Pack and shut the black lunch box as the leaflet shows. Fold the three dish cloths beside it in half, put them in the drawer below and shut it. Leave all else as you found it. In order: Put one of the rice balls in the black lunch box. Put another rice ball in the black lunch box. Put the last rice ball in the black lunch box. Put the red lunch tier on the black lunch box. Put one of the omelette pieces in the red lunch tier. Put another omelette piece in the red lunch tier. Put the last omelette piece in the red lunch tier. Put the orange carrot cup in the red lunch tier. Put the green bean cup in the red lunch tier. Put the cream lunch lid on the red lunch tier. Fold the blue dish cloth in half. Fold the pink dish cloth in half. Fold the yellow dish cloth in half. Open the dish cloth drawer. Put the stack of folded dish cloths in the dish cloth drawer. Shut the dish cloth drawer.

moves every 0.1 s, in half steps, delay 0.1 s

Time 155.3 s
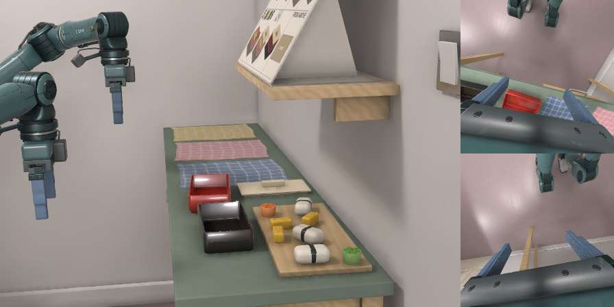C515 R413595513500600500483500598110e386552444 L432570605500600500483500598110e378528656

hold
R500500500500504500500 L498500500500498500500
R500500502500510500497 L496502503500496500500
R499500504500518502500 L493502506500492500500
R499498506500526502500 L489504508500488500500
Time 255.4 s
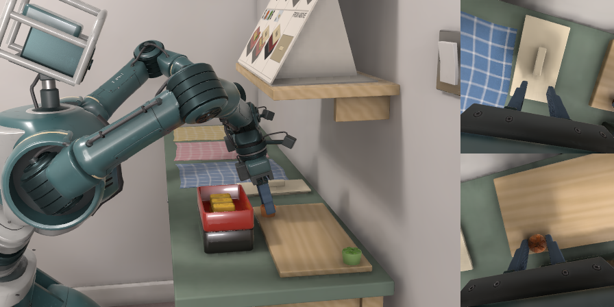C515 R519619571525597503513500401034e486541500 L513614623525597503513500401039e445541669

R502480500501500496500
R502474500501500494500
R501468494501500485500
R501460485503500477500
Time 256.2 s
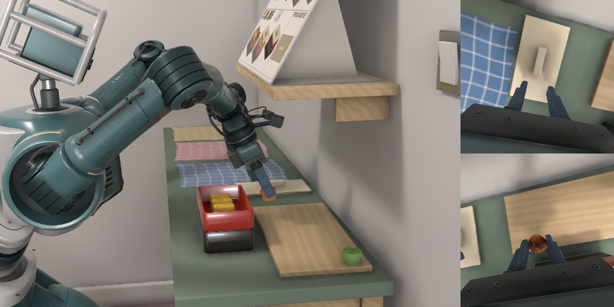C515 R519607566543590506514500401034e479533493 L513614623525597503513500401039e445541669

R486462462500500492500e467480458
R483470459
R478480455499500504500
R476488454499500513500
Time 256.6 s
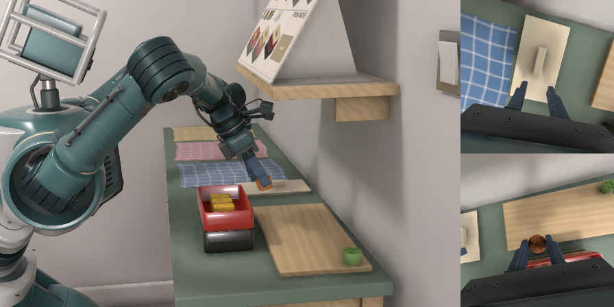C515 R516599557549587506513500401034e472530484 L513614623525597503513500401039e445542669

R472492453497500517500
R469494451497500517500
R469498449497500517500
R469500451497500517500
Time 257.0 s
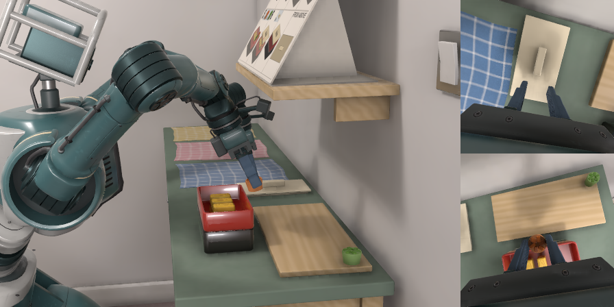C515 R510596547539592505514500401034e468532473 L513614623525597503513500401039e445542669

R469504457497500517500
R472508463499500515500e483510469
R477508470498502511500e485508479
R485506479497500507500e490506484
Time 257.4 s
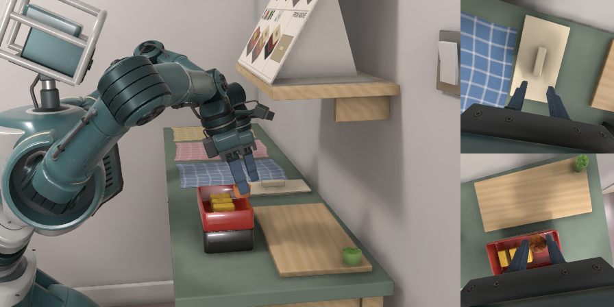C515 R504597538529596504514500401034e465535465 L513614623525597503513500401039e445541669

R492504489499500504500
R497502496
hold
hold
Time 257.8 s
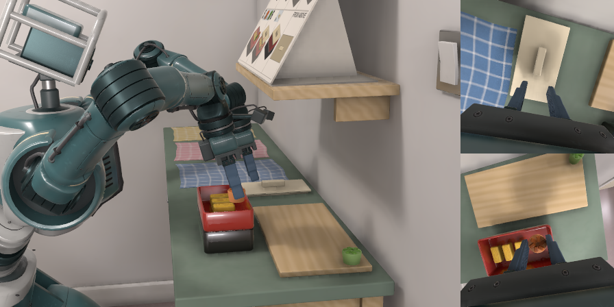C515 R502598535525597503513500401034e464536462 L513614623525597503513500401039e445541669

R500504500
R500508502
R500514502
R500520502
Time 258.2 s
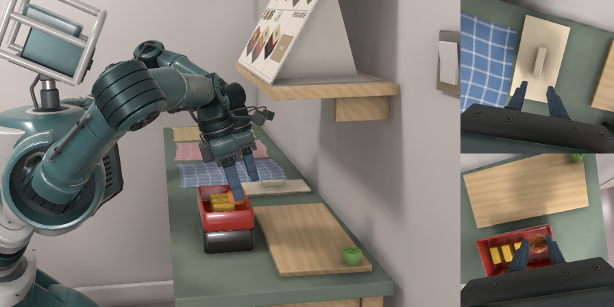C515 R502599535525597503513500401034e464536462 L513614623525597503513500401039e445542669

R500522500
R502524500
R502524500
R500524502
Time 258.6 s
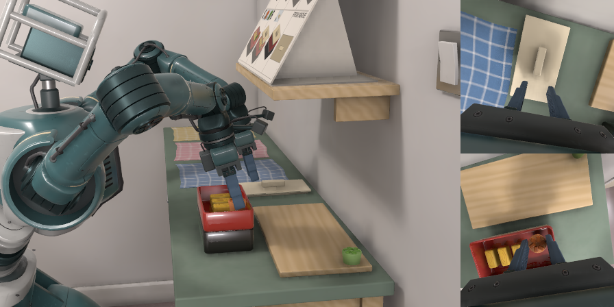C515 R502604535525597503513500401034e465537463 L513614623525597503513500401039e445542669

R500522502
R500520502
R500516500
R500510500
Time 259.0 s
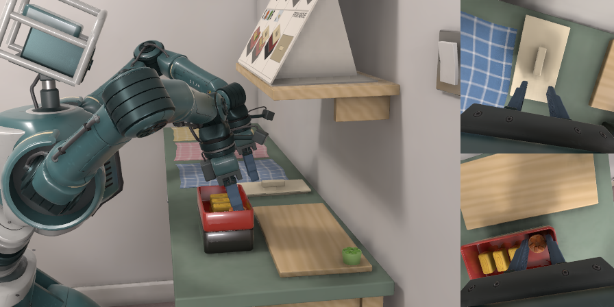C515 R502609535525597503513500401034e467539463 L513614623525597503513500401039e445542669

R500504500
R500502500
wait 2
R500500500500500500506
R500500502
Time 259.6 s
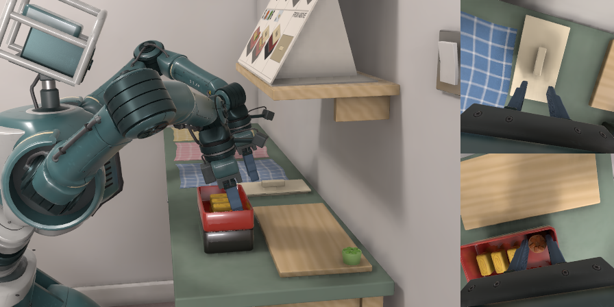C515 R502610535525597504513500401034e467539463 L513614623525597503513500401039e445542669

hold
hold
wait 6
R500492500
R498482500
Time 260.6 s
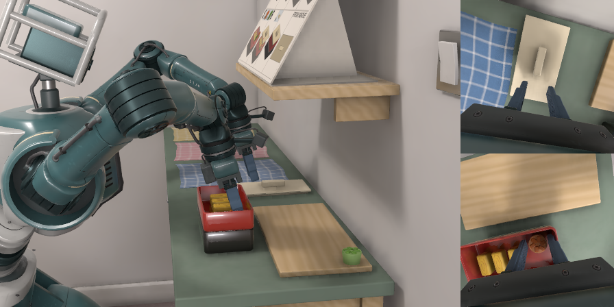C515 R502610536525597504513500401040e468539463 L513614623525597503513500401039e445542669

R498472500
R500468500
R502468500500502498500
R505472495500502498509e485488497
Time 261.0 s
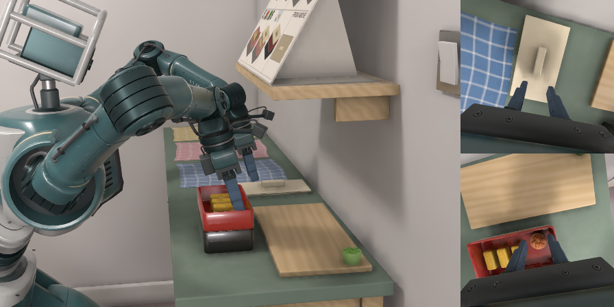C515 R502604536526597503513500401040e466538463 L513614623525597503513500401039e445542669

R523476473500506492500
R541482451501508487500
R549492443501510487500e491538457
R550504447500510490500e499542464
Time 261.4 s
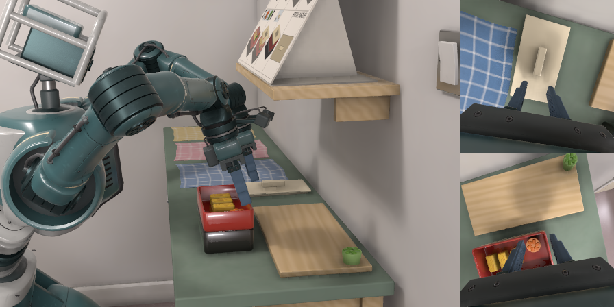C515 R507599530531595503510500400049e462538459 L513614623525597503513500401039e445542669

R551516449500510490500
R551522451500510490500
R550524455501510494500e504536481
R551526461499512496500e512536487
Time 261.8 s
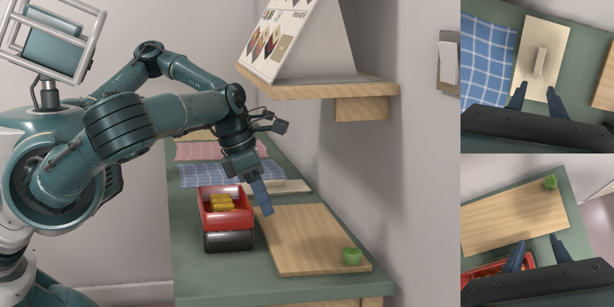C515 R517602520538592501502500400049e462547452 L513614623525597503513500401039e445542669

R554530464500512500500e514524497
R554530466500512502500
R555530470499514504500
R556528474499514504500
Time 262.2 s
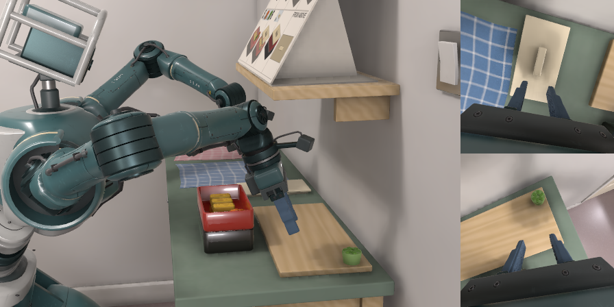C515 R529608512538592498494500400049e464552451 L513614623525597503513500401039e445542669

R559522482501512506500
R559516488502512510500
R556510493502510512500
R551508498502508512500
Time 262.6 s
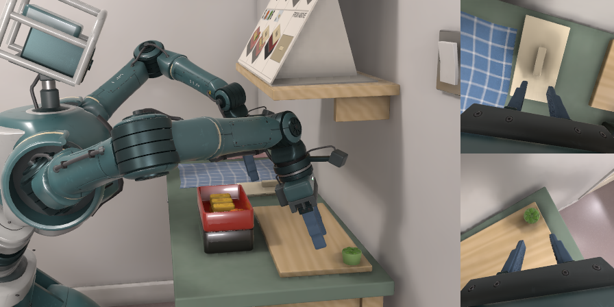C515 R541612507533594495484500401049e471553456 L513614623525597503513500401039e445542669

R541504500502506508500
R531502500501504506500
R516500501
hold
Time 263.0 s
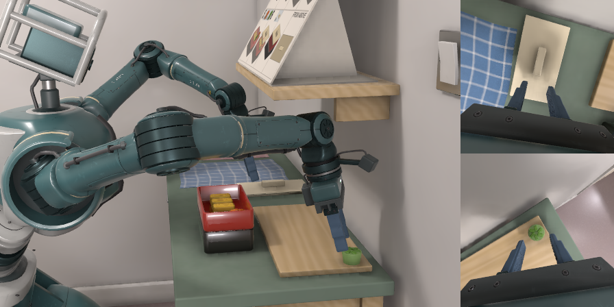C515 R550614507526597495479500402049e477554463 L513614623525597503513500401039e445542669

R500498500500502500500
hold
hold
R504502497
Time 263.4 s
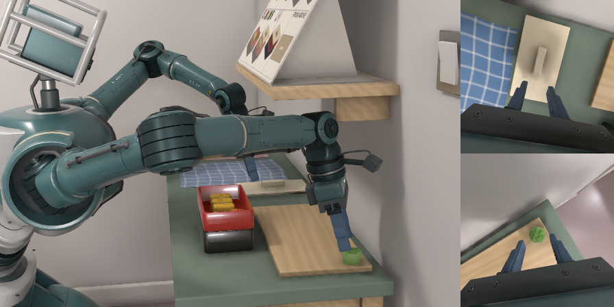C515 R551614507525597495478500402049e478554464 L513614623525597503513500401039e445542669

R507506494
R511512494
R511516494
R508518498
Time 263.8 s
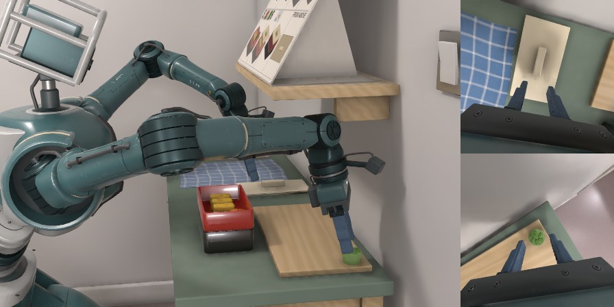C515 R552615506525597495478500402049e478555464 L513614623525597503513500401039e445542669

R506518501
R504514499
R502512500
R500508500
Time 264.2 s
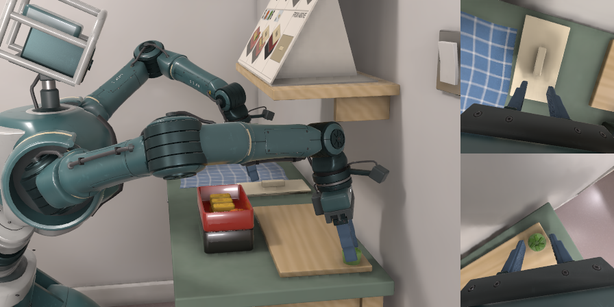C515 R554618506525597495478500402049e479556465 L513614623525597503513500401039e445542669

hold
hold
hold
R500498500500500500497
R500498500500500500496
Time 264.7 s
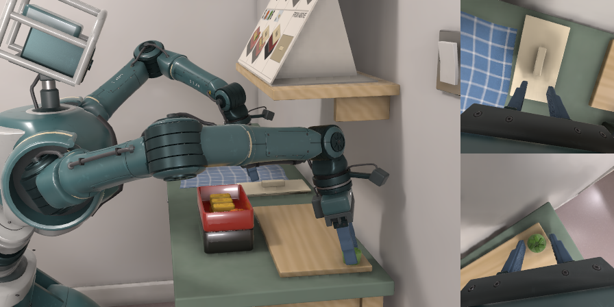C515 R554619506525597494479500402049e480557465 L513614623525597503513500401039e445542669

hold
R500500500500500500497
hold
R500500500500500500497
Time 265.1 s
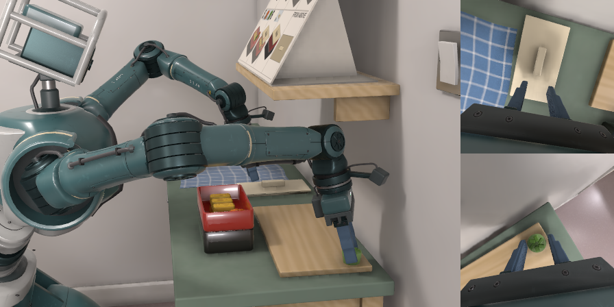C515 R554619506525597494478500402042e480556465 L513614623525597503513500401039e445542669

hold
R500500500500500500497
hold
R500500500500500500497
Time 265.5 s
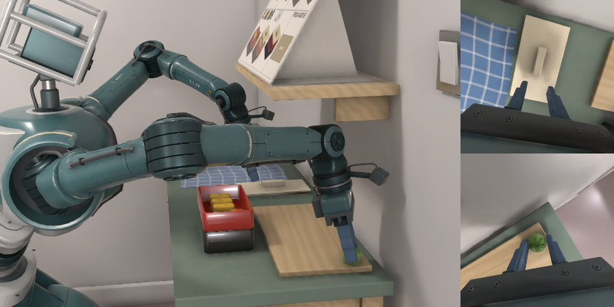C515 R554619506525597494478500402036e480556465 L513614623525597503513500401039e445542669

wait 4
R500496500
R498488500
R494482499
R485482497500498498500e485486489
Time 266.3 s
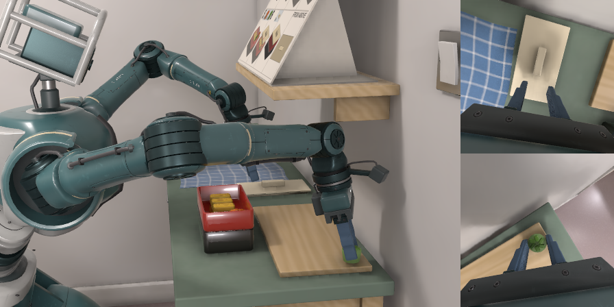C515 R553617506525597495479500402035e479556465 L513614623525597503513500401039e445542669

R467486497499494494500
R450488496498490492500
R436492495498490490500e458512447
R428492497498490490500e454520444
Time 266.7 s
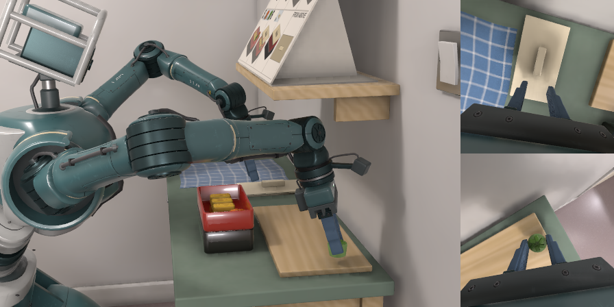C515 R545615505530595495484500401035e474554459 L513614623525597503513500401039e445542669

R429488501498490492500
R434482506499490496500
R437478509500490498500
R437476513500488498500
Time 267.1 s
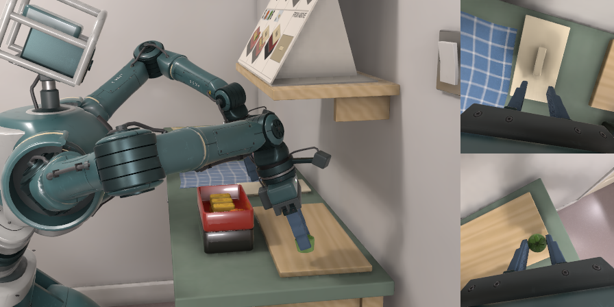C515 R530612506535594497491500400035e465557449 L513614623525597503513500401039e445542669

R438474517500488498500
R441474520500488498500
R444472524500490502500
R445472528501490504500
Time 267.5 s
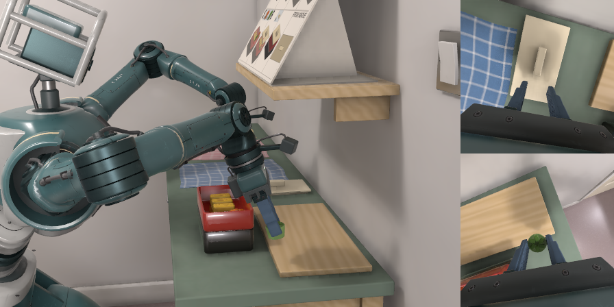C515 R517606509537593500500500400035e459558445 L513614623525597503513500401039e445542669

R446470536499490506500e498474509
R447470540500490508500
R450474543500492508500
R452482545499492506500
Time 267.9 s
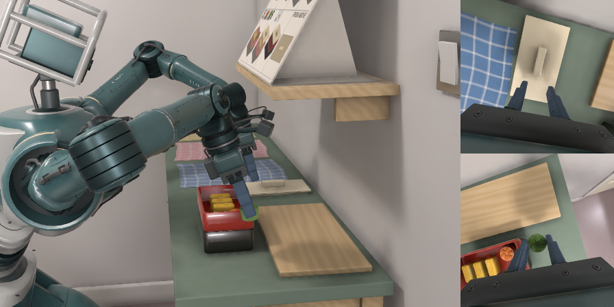C515 R506600517533594502506500400035e458554446 L513614623525597503513500401039e445542669

R455490548499492506500
R455496550501494506500
R461500549502496508500
R467502546499496506500e517468533
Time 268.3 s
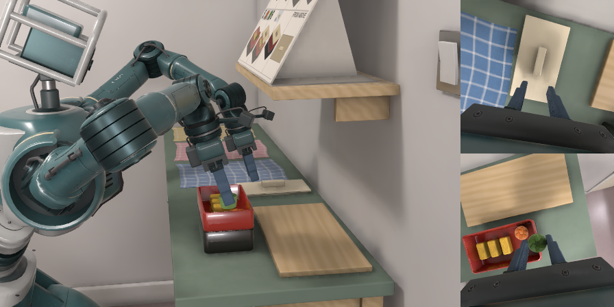C515 R496598527529596503511500401035e461548451 L513614623525597503513500401039e445542669

R475502538499496504500e512470530
R481502526501498504500
R491500514
R497500505
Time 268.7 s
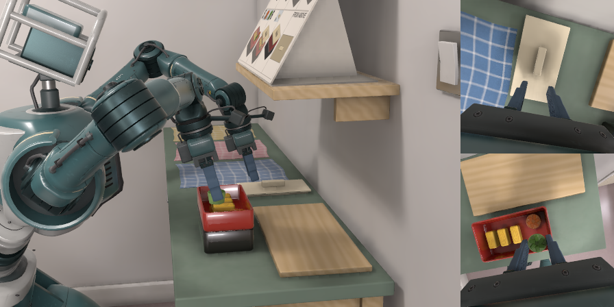C515 R491598534525597503513500401035e464542457 L513614623525597503513500401039e445542669

hold
hold
R500504500
R500508500
R500514500
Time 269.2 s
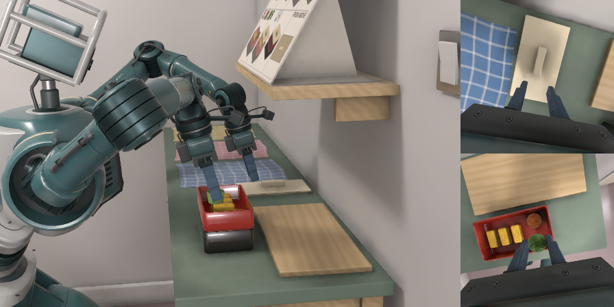C515 R491599534525597504513500401035e465542458 L513614623525597503513500401039e445542669

R500518500
R500522502
R500524502
R500524500
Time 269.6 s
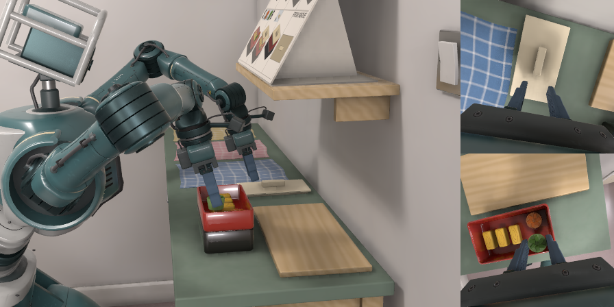C515 R491602534525597504513500401035e466543458 L513614623525597503513500401039e445542669

R500524500
R500522500
R500520500
R500516500
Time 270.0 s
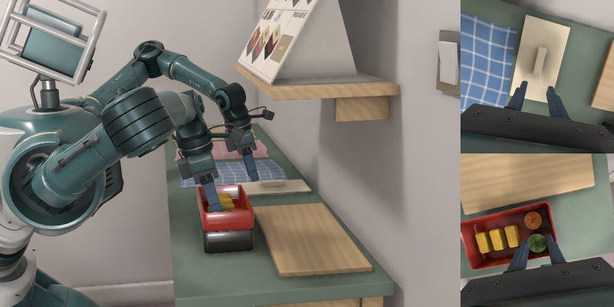C515 R491607534525597504513500401035e467545458 L513614623525597503513500401039e445542669

R500510502
R500504502
R500502500
hold
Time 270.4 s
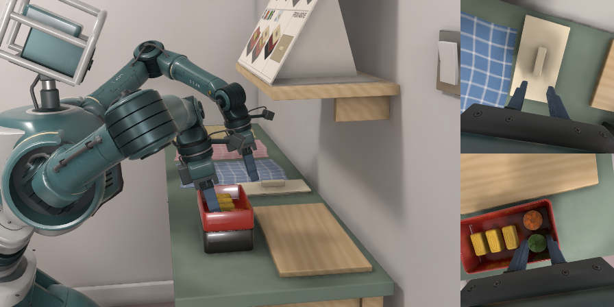C515 R491610535525597504513500401035e468546458 L513614623525597503513500401039e445542669

hold
R500500500500500500505
hold
R500500502
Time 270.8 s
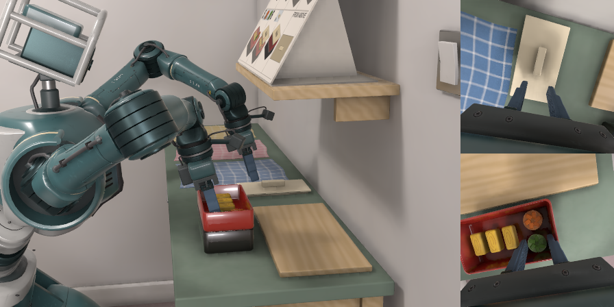C515 R491610534525597504513500401040e468546458 L513614623525597503513500401039e445542669

hold
hold
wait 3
R500494500
R500486500
